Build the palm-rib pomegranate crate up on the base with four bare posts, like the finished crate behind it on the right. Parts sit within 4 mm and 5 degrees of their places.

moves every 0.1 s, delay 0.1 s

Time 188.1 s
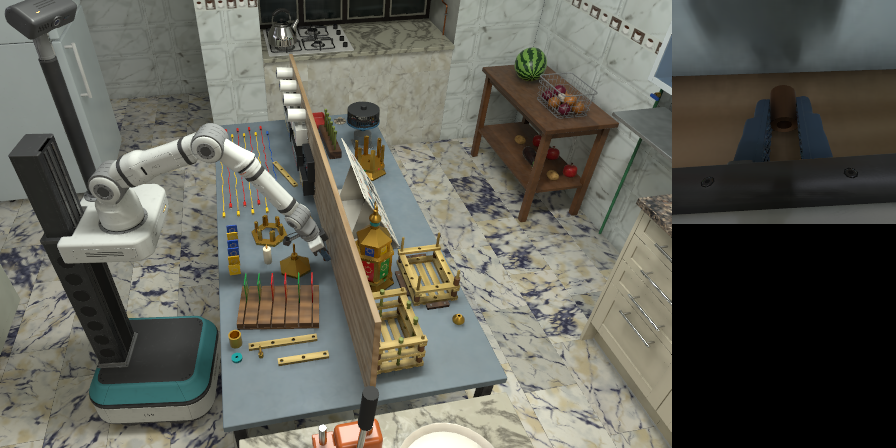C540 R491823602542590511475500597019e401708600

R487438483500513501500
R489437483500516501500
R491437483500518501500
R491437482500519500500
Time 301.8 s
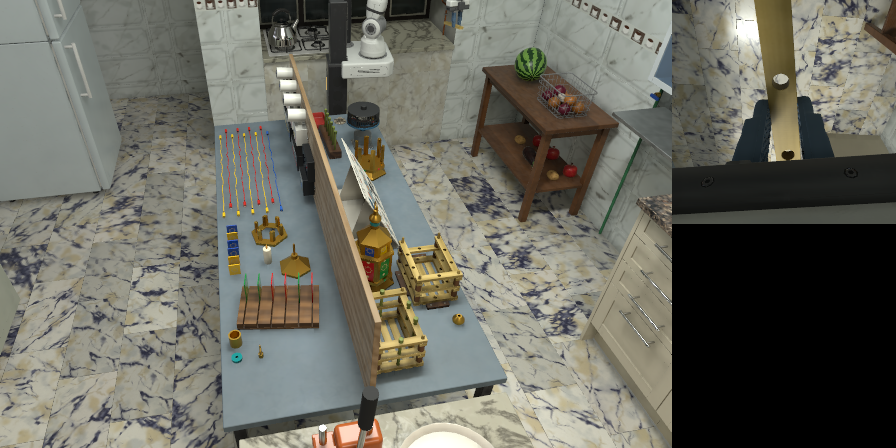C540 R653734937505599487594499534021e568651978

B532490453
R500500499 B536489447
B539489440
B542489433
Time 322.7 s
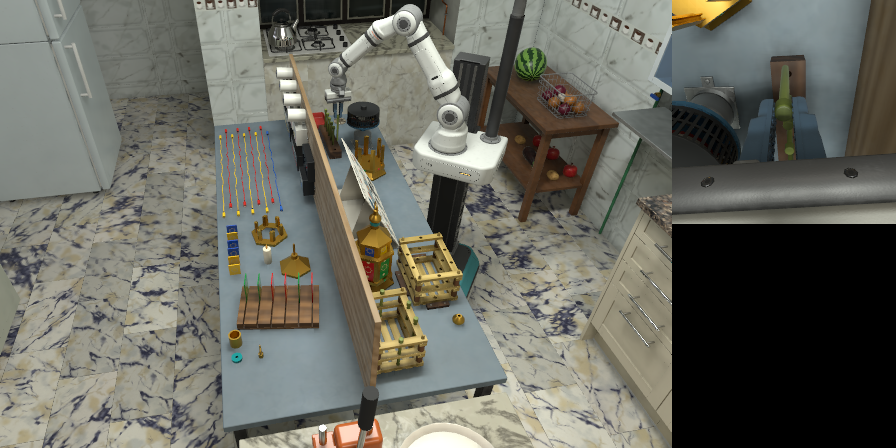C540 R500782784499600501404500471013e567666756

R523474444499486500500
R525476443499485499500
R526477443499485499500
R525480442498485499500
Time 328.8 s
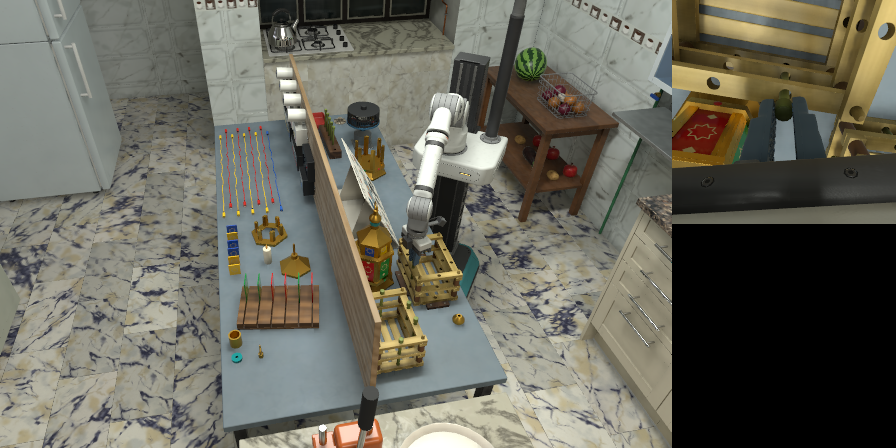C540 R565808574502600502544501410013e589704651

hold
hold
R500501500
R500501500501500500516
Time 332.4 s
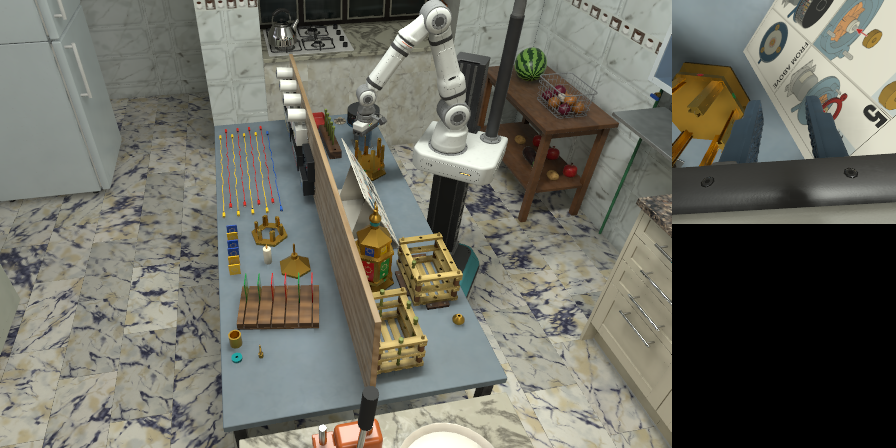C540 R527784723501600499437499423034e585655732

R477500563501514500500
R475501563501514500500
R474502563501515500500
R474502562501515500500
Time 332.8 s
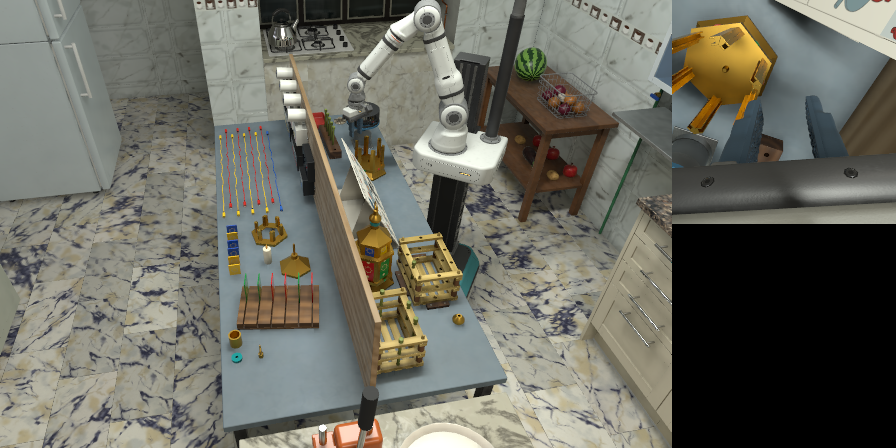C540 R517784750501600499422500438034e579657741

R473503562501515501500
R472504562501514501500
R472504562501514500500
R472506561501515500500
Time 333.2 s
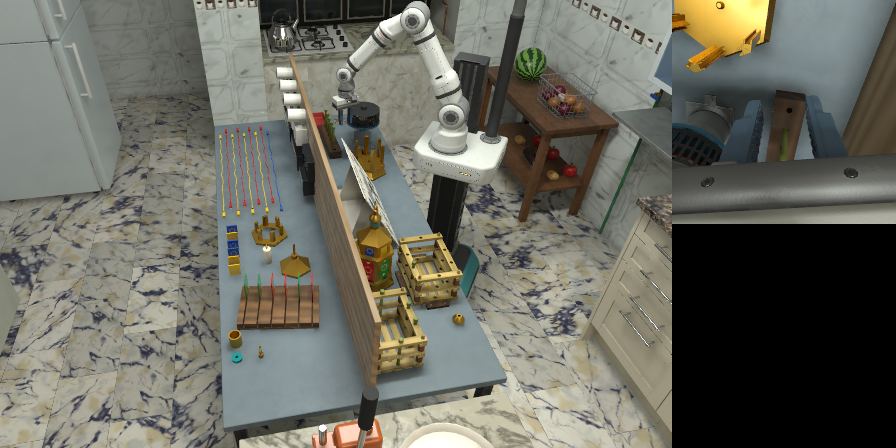C540 R506785776500600499410499456034e570663753

R474510556501514500500
R478516549501512500500
R484523536501508500500
R490528523501505500500
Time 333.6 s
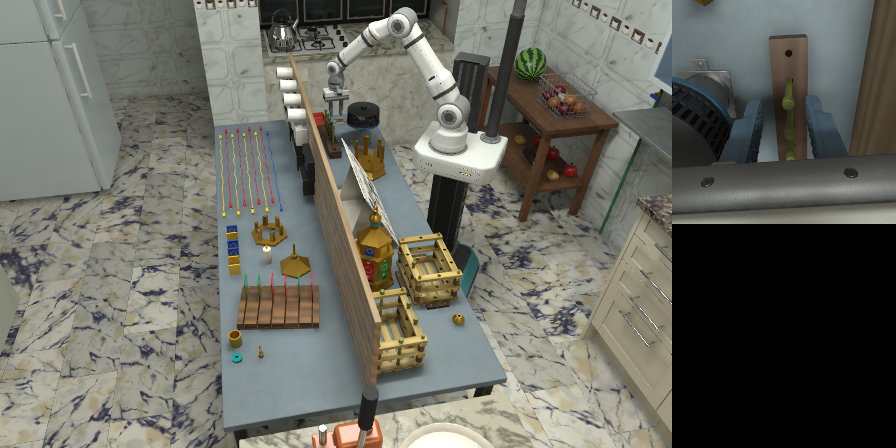C540 R496789799500600499403500476034e560673766

R494525511
R497518503
R499509500
hold
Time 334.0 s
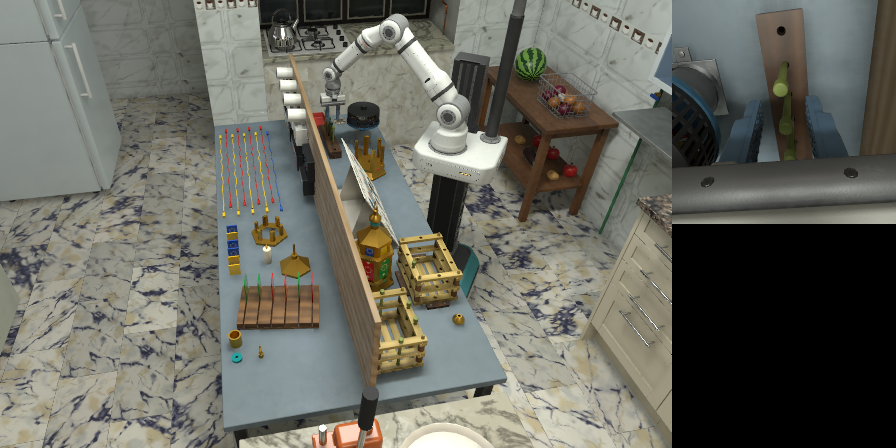C540 R493799806501600500402500480034e554680771

hold
hold
R501506500
R502514499
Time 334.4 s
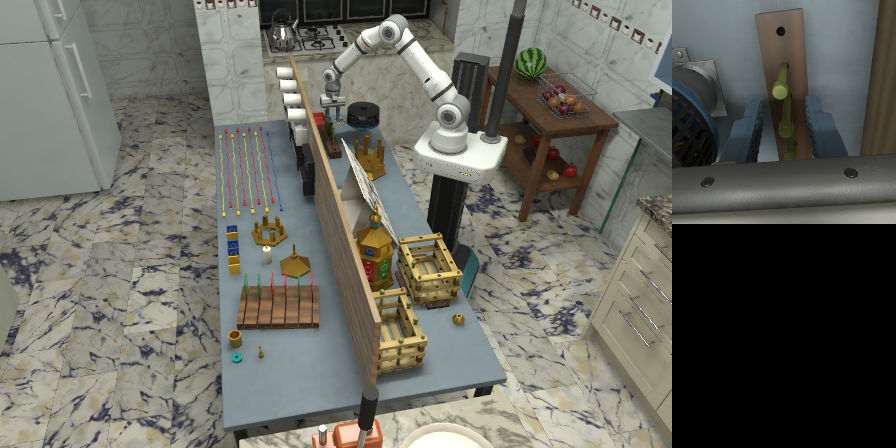C540 R493800806500600500402500480034e554681772

R502519499
R501519500
R501515500
R501510500
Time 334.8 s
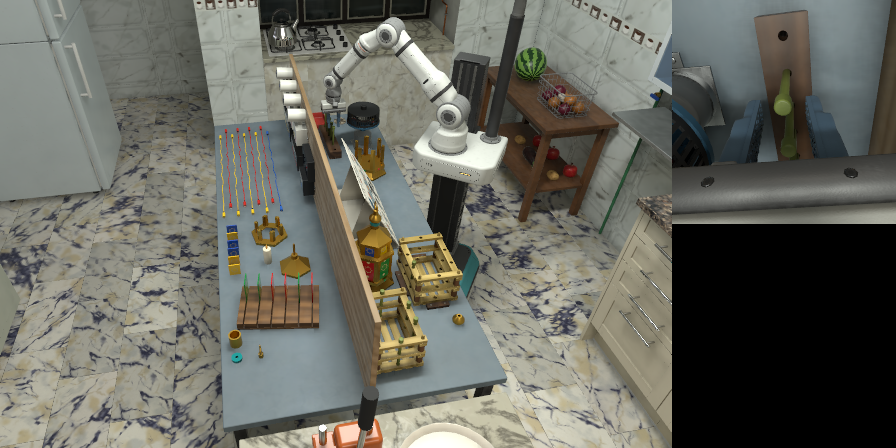C540 R494808805500600500402500480034e551684773

R501505500
R500502500
hold
R500500499500500500474
hold
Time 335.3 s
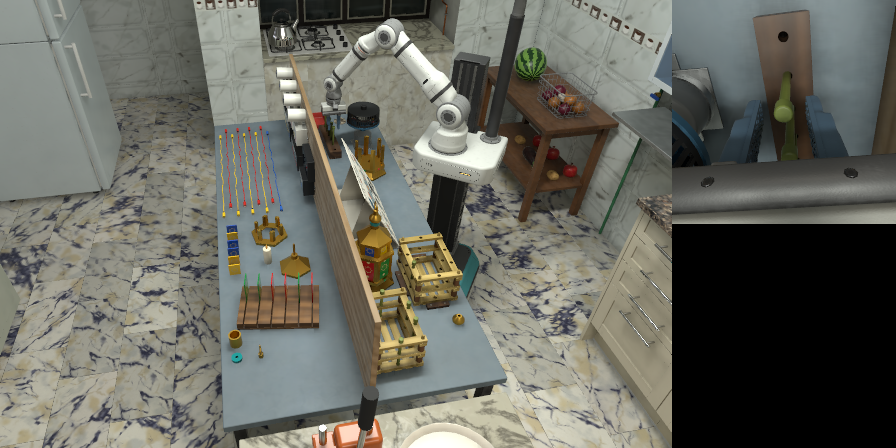C540 R494810806500600500402500480034e550685774

R500499500
hold
hold
hold
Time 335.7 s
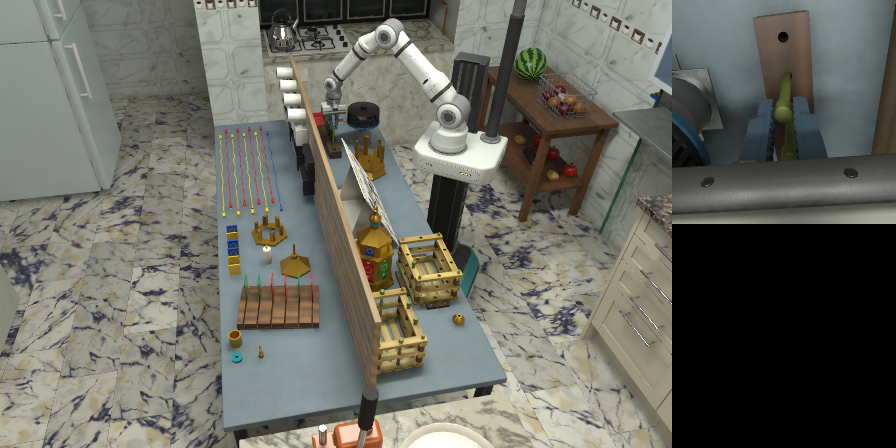C540 R494809805500600500402500480014e550685774

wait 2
R500488500
R500475500
R501464499
R501459496
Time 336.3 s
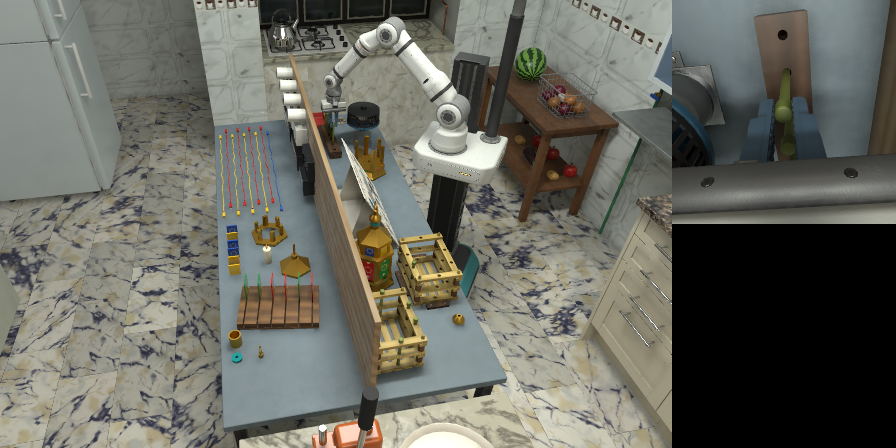C540 R494804805500600500402500480014e552683773

R504457486500497500500
R508458474500493500500
R513463459501489500500
R517470449501486500500
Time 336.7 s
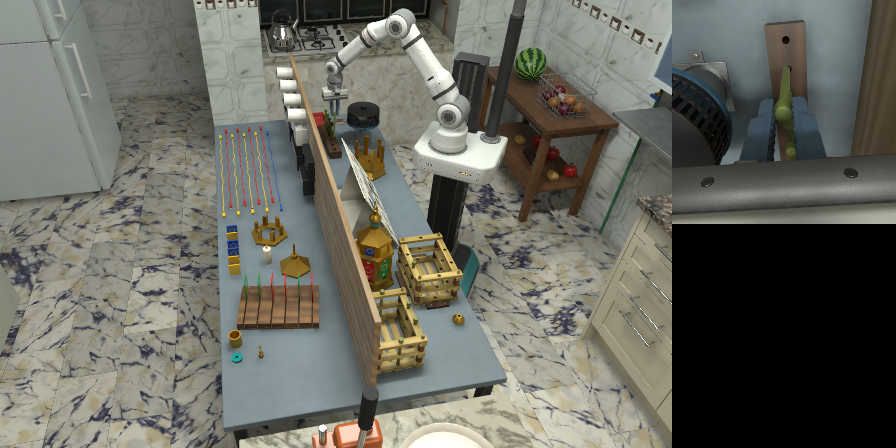C540 R496787800500600500403500475014e561672765

R520475443500484500500
R522478442499484500500
R524480441499484500500
R525481441499484499500
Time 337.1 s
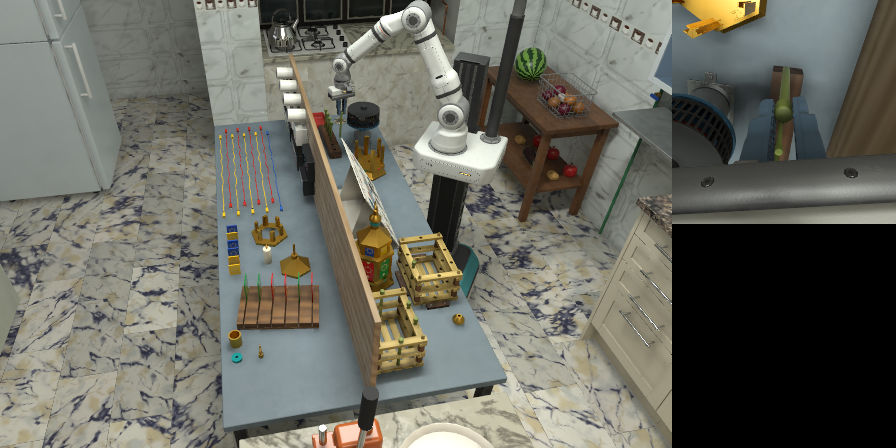C540 R504775776499600501411500454014e574661751

R526483441499484499500
R527485441499484499500
R529488441499484499500
R530491441499484499500
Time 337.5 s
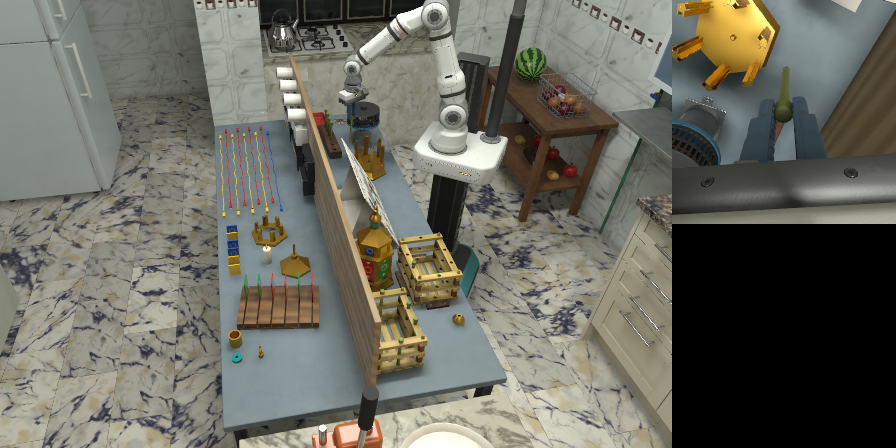C540 R516768751499600501424500435014e589654740

R531494441499484499500
R531496441499484499500
R530498440499484499500
R529499440498484499500
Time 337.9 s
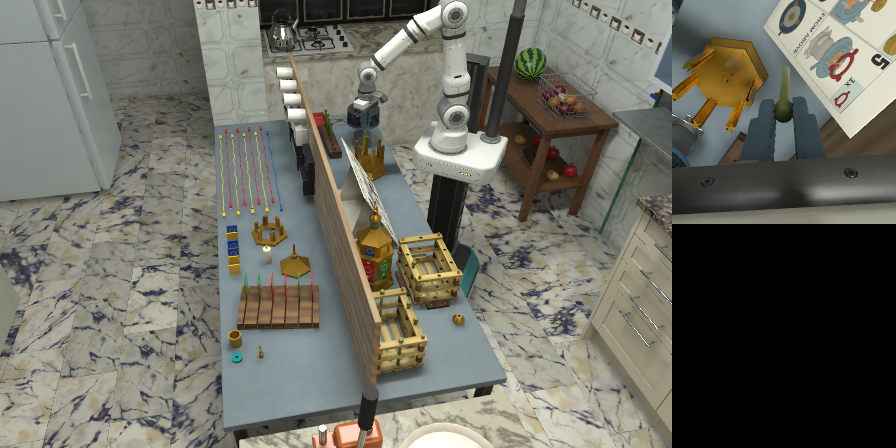C540 R529765726500600501442501419014e602651734

R529500440498484499500
R528500439499484500500
R527500438499484500500
R527501438499484499500
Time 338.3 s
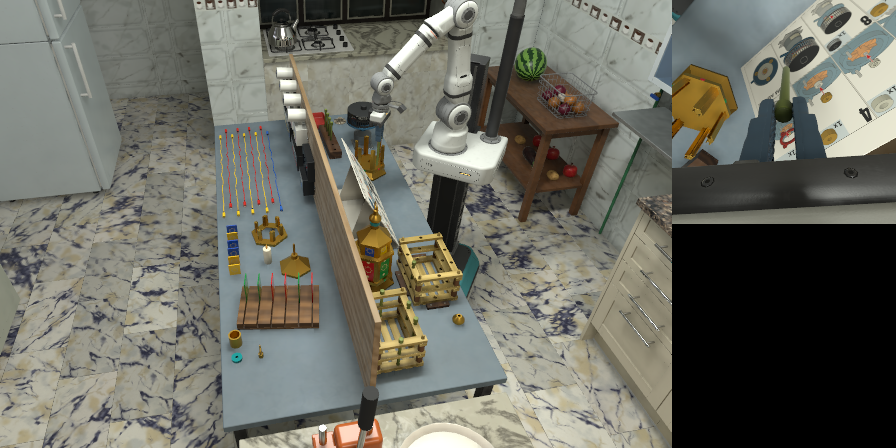C540 R542765701500600500463501407014e609650732

R527501438499485499500
R526501438499485500500
R527501438499484500500
R527500438499484500500
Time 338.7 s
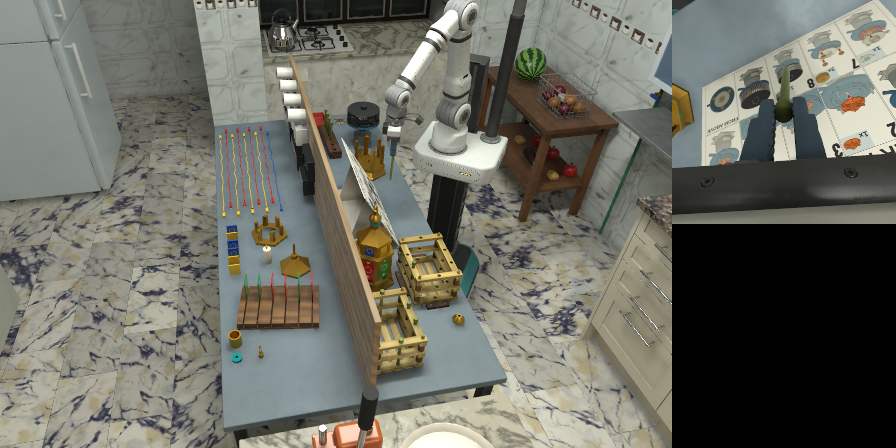C540 R554765675500600501485501401014e607651726

R528500438499484499500
R528501438499484499500
R528502438500484500500
R528502438500484500500
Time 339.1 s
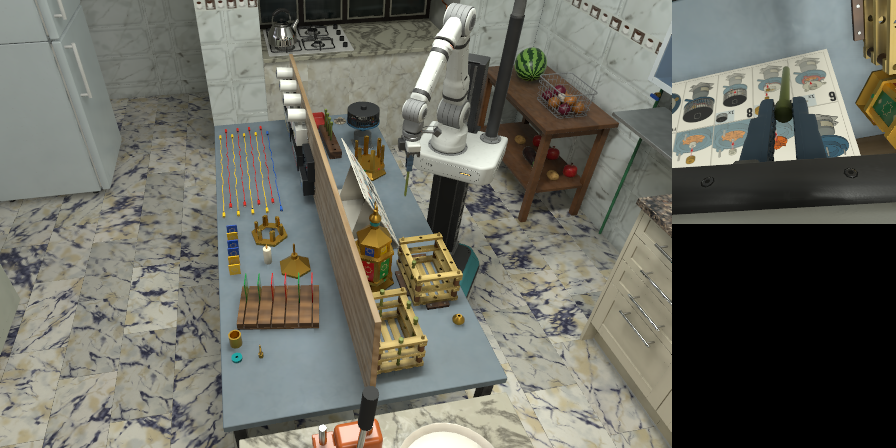C540 R566765650500600500509500400014e604653714

R528502437499484499500
R527502437499484499500
R528502438499484500500
R528502438499484500500
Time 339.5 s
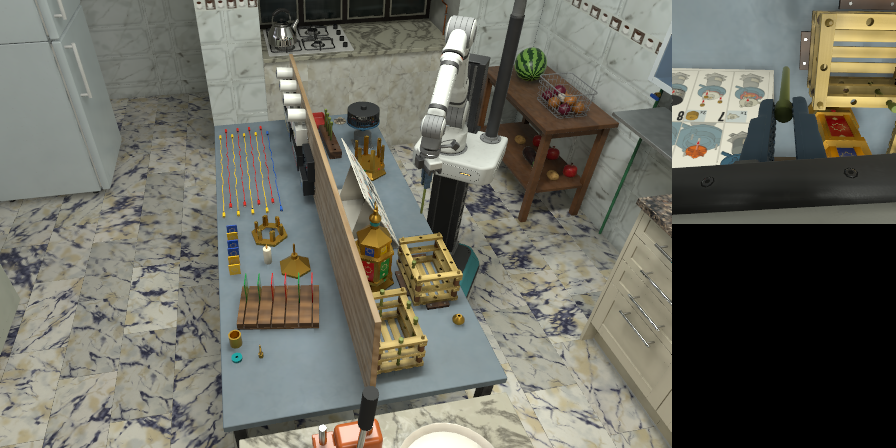C540 R578765624500600501532501405014e603658697

R528503438499484500500
R527504439499485500500
R525509443499486500500
R522515451499487499500
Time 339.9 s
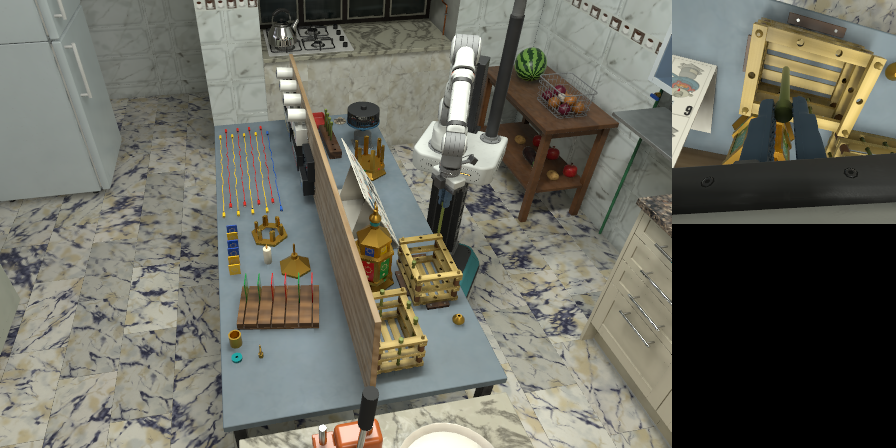C540 R590766598499600501553501415014e606668679

R516523464499490499500
R510527477500494500500
R505525489
R502518496499499500500
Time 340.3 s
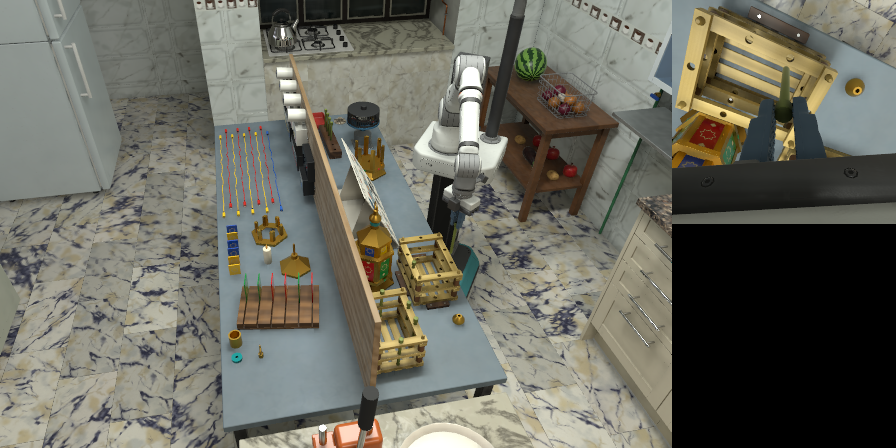C540 R598774582500600501565501424014e608679666

R500509500
hold
hold
hold
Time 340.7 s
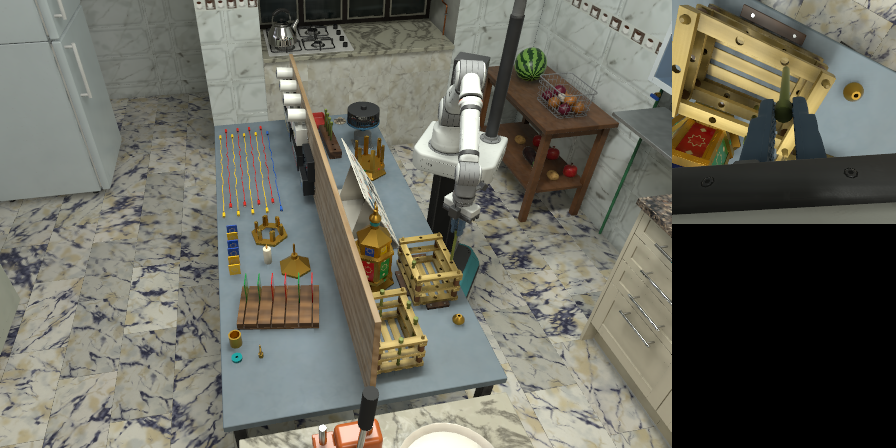C540 R598779581500600500566500425014e608681664

R500501500501500500500
R500503500502500500500
R500505501503500499500
R500506501
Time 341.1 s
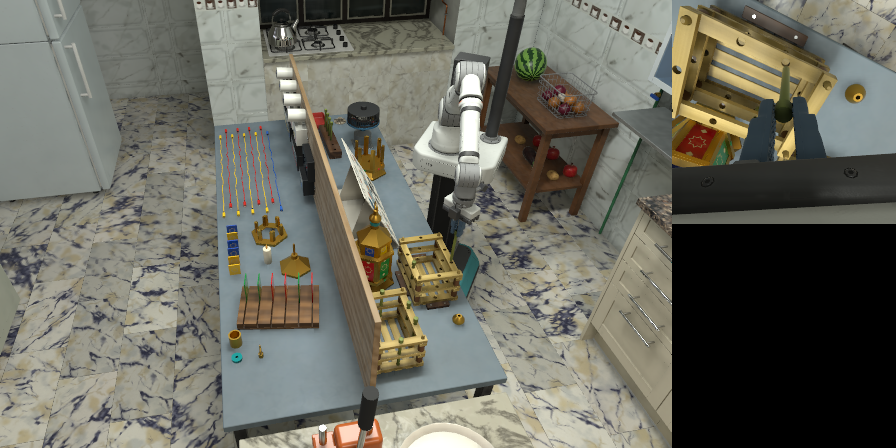C540 R598780581500600502566501425014e608681663

R500505501
R501505501501500500500
R501506500
R500506500500500500500
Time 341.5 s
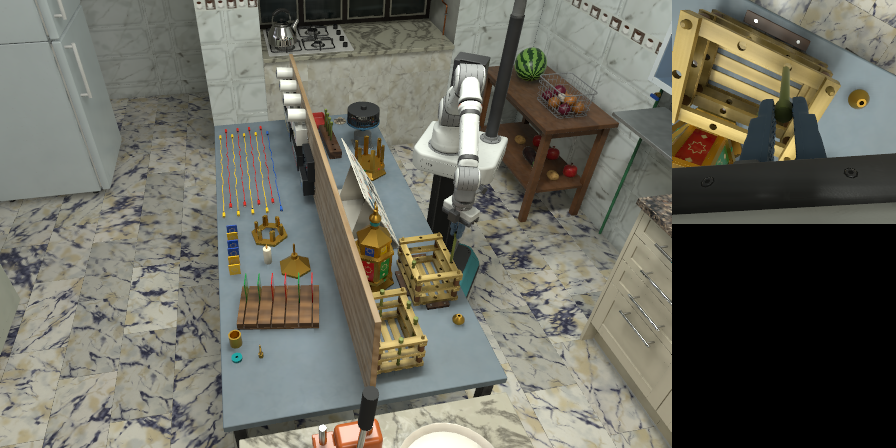C540 R599783581501600504566502425014e607683661

R500505500
R500503501
hold
hold
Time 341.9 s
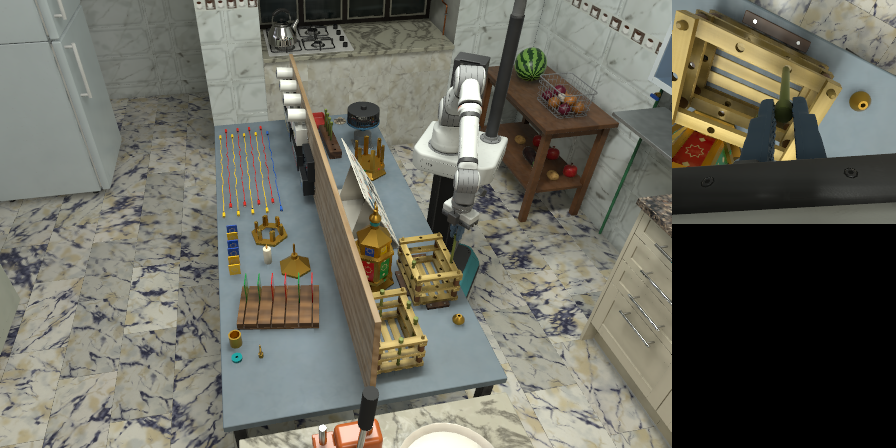C540 R599785581501600504566502425014e607684661

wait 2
R500501500
R500508500
R500517500
R500523500
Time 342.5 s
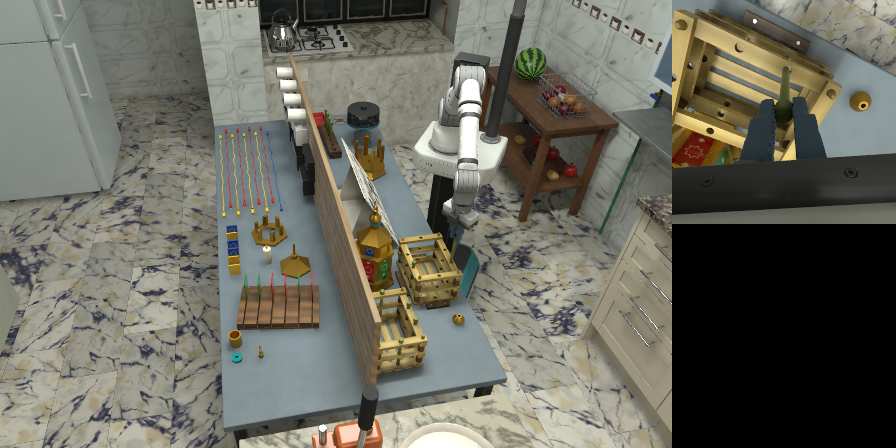C540 R599786581501600503566502425014e607684660

R500526501
R500527501
R500528501
R500527500
